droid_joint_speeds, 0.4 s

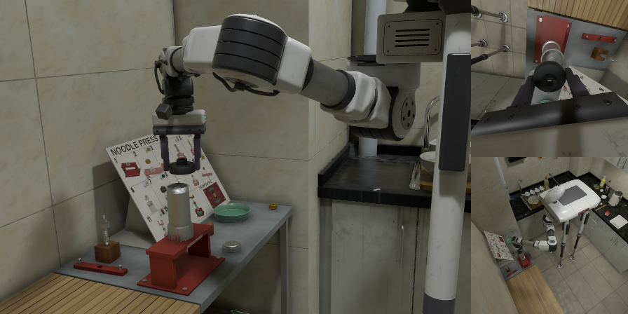R joints -71 109 85 118 71 84 -161, 657 67 254, 1 0 -100, 92 40 1, 58. Torso joints 655. Base. Camera 126 920 501, 41 -88 -23, -91 -42 -4

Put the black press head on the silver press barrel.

[-0.01, -0.01, 0.02, -0.01, 0.02, -0.01, 0.02, 0.56, 0.000, 0.000, 0.000, 0.000]
